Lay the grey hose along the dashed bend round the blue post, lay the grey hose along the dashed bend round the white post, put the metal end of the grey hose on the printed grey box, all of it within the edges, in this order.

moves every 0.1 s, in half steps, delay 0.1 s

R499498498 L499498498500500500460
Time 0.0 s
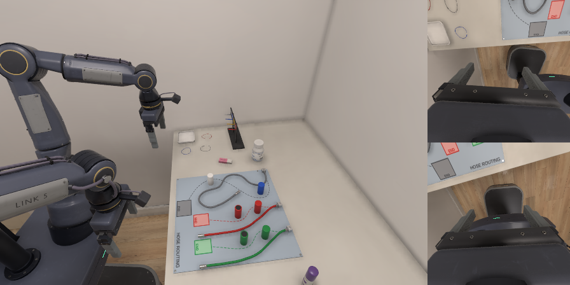C538 R437634327500600500495500400110e398543267 L444623416499600500495500400110e371543397

L510502494500498500460
L528506489500494500460
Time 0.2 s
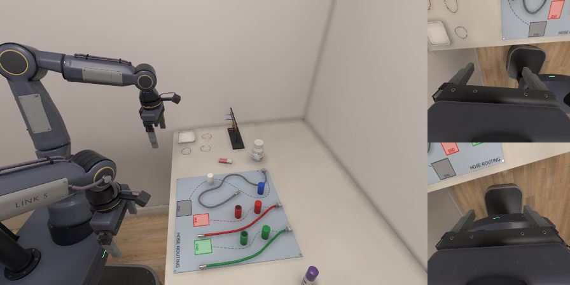C538 R437634327500600500495500400110e398543267 L444623416499600500495500400110e371543397

L552514481500488500500
L574520472500482500460
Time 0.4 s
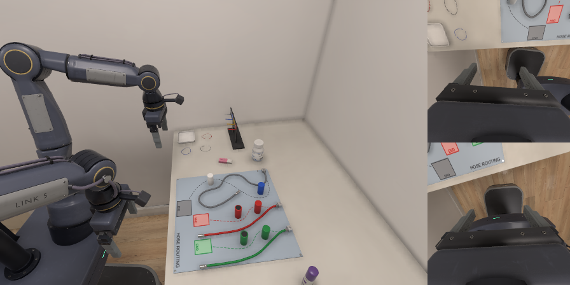C538 R437634327500600500495500400110e398543267 L450624414499600500499500400083e377544399

L590526466502478499460
L594530465502478499471
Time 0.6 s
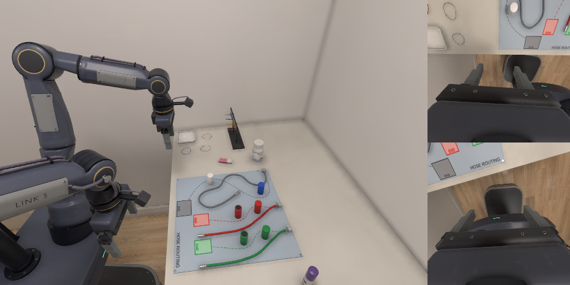C538 R437634327500600500495500400110e398543267 L459627410499600500507500400054e385545401

L597532463500476497500
L596536464499476498500
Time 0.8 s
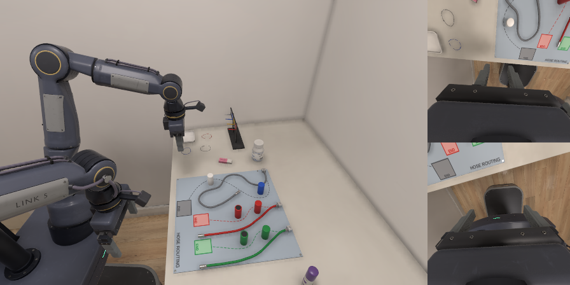C538 R437634327500600500495500400110e398543267 L470631407499600500515500401040e396547402

L594538465499476498500
L593542467502478499500
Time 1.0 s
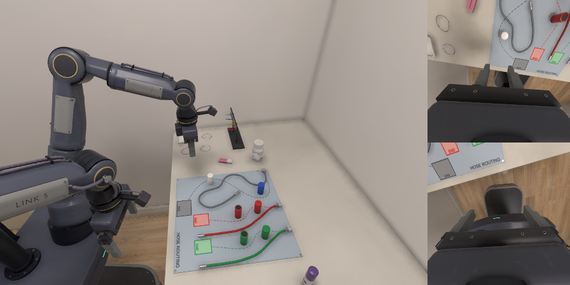C538 R437634327500600500495500400110e398543267 L477634404499600500522500402040e401548402

L591544468502478499500
L590550466500476497500
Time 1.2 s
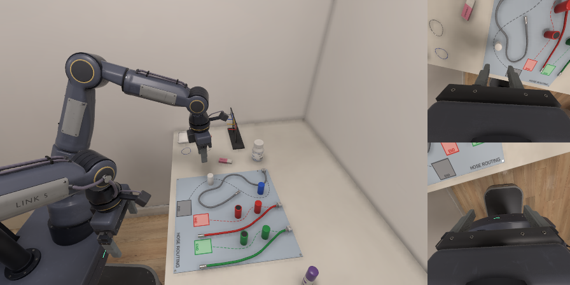C538 R437634327500600500495500400110e398543267 L487639400499600500529501404040e411552401

L587554469500476497500
L583558470500478497500
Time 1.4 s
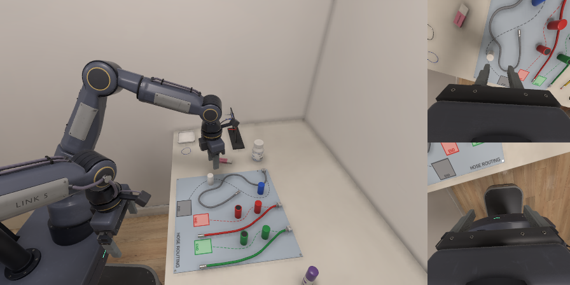C538 R437634327500600500495500400110e398543267 L497644397499600500538500407040e421557399

L577562473500478497500
L573564474500478497500
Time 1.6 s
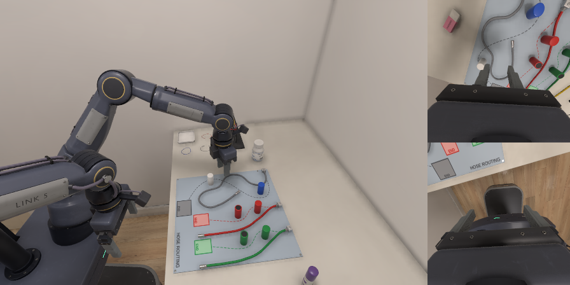C538 R437634327500600500495500400110e398543267 L507653393500600500547500412040e434566396

L558558478500482500500
L542548484500486500500
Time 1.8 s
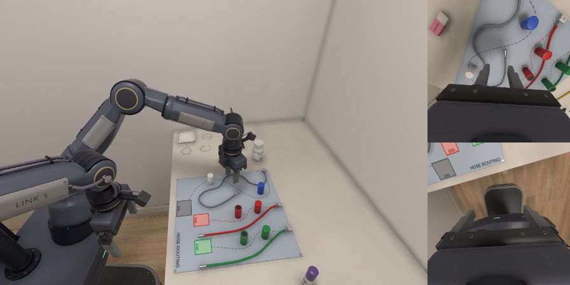C538 R437634327500600500495500400110e398543267 L513658391500600500552500415040e437569394

L523528493500490497500
L509510498500496497500
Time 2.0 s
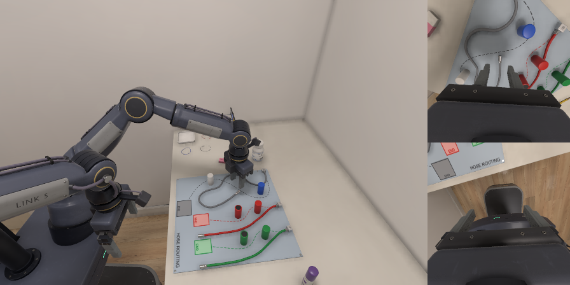C538 R437634327500600500495500400110e398543267 L517663390499600500556500417040e443575392

hold
hold
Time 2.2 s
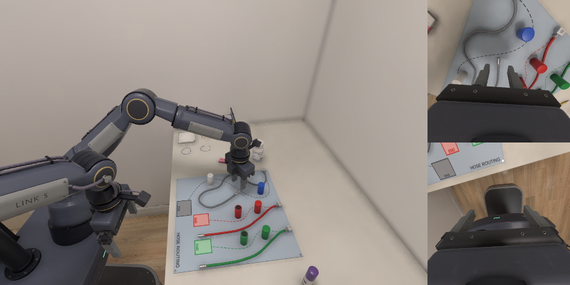C538 R437634327500600500495500400110e398543267 L517663390500600500557500418040e444576392

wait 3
L496496498
hold
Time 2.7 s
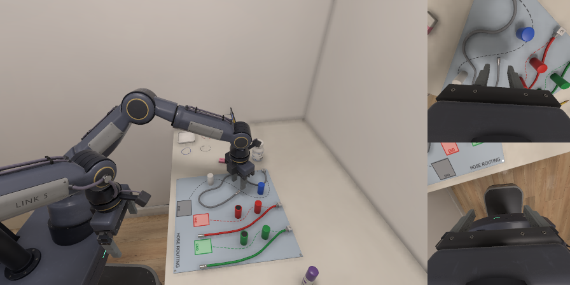C538 R437634327500600500495500400110e398543267 L517663390500600500557500418040e444576392

hold
hold
L499516498
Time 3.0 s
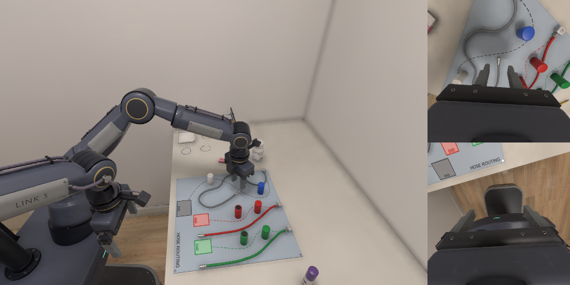C538 R437634327500600500495500400110e398543267 L517663390500600500557500418040e444575392

L497534500
L497548500
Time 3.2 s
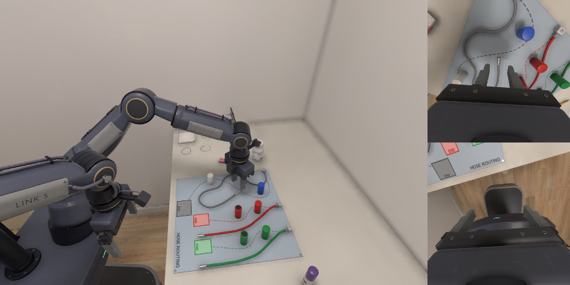C538 R437634327500600500495500400110e398543267 L517664390500600500557500418040e444576392

L497550500
L497542500
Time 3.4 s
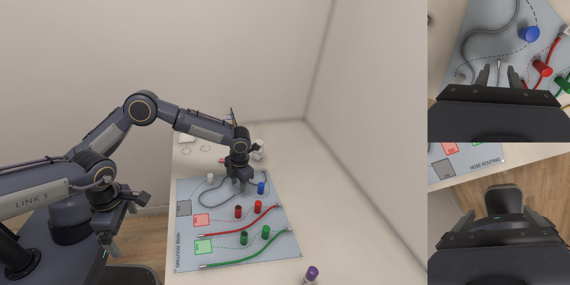C538 R437634327500600500495500400110e398543267 L517669390500600500557500418040e445578392

L497532500
L499514498
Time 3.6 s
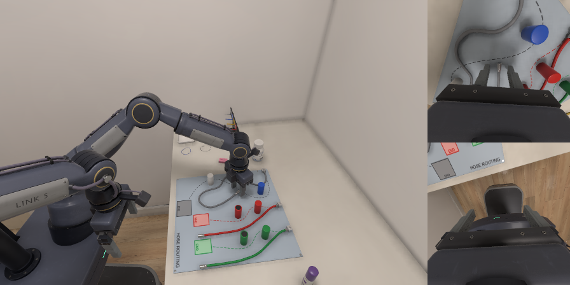C538 R437634327500600500495500400110e398543267 L517674390500600500557500418040e446580392

hold
L499498498
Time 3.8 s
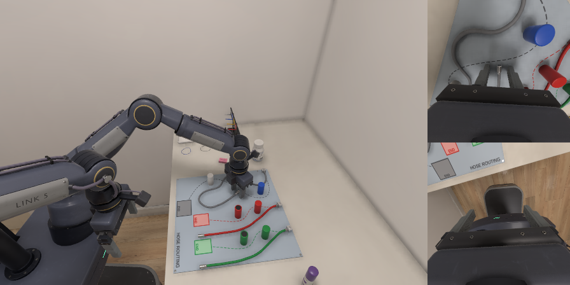C538 R437634327500600500495500400110e398543267 L517676390500600500557500418040e447581392

L499498498500500500460
hold
hold
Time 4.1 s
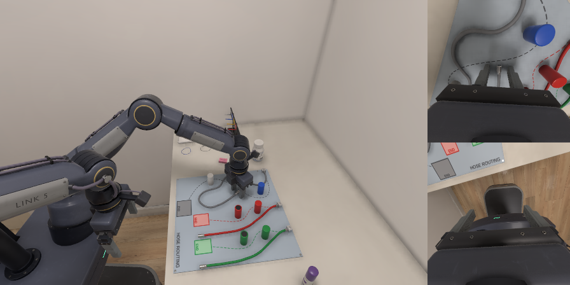C538 R437634327500600500495500400110e398543267 L517676390500600500557500418040e447581392

hold
hold
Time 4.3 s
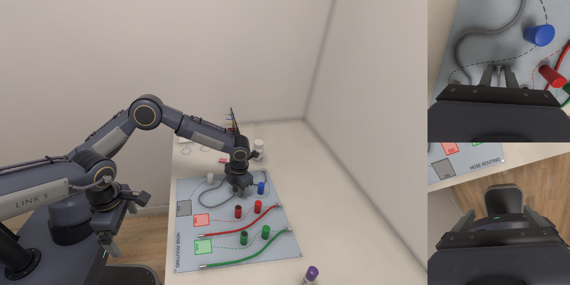C538 R437634327500600500495500400110e398543267 L517676390500600500557500418020e447581392

hold
hold
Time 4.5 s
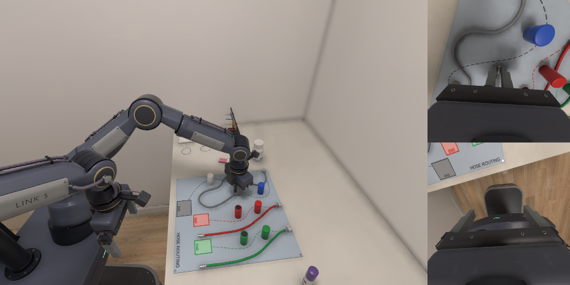C538 R437634327500600500495500400110e398543267 L517676390500600500557500418010e447581392

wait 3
L499474498500504500500
L500444500502508499500
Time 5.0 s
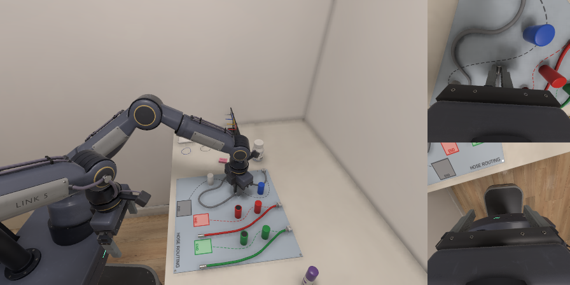C538 R437634327500600500495500400110e398543267 L517676390500600500557500418010e447581392

L501412502502512496500
L503394503502516490500
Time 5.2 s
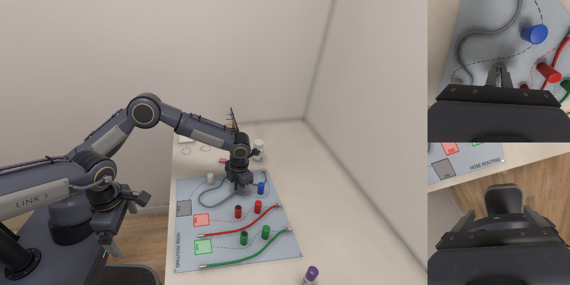C538 R437634327500600500495500400110e398543267 L517669390501600500553500416010e444576392

L504384505502518485500
L504378502504520478500
